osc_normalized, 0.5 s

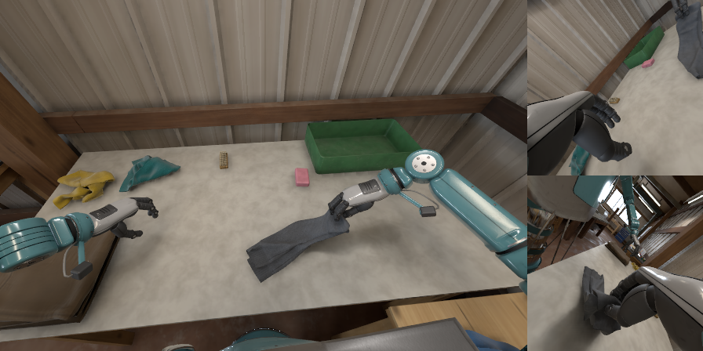R 385 -262 141, 2 22 -98, 7 97 22, 0, tips 17 42 122, 22 57 125, 5 56 125. L 435 264 143, 21 -15 -97, -79 56 -26, 41, tips 15 -19 125, 21 -74 125, 4 -74 125. Base. Head -8 48. Camera 124 -11 633, 66 -9 -74, -14 -99 0

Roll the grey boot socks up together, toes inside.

[-0.017, -0.058, 0.222, 0.116, -0.002, 0.005, 1.00, 0.000, 0.000, 0.000, 0.000, 0.000, 0.000, 0.000, 0.000, 0.000, 0.000, 0.000, 0.000, 0.000, 0.000, 0.000, 0.16, 0.000, 0.000, 0.000, 0.000, 0.000, 0.000, 0.000, 0.000, 0.000, 0.000, 0.000, 0.000, 0.000, 0.000]
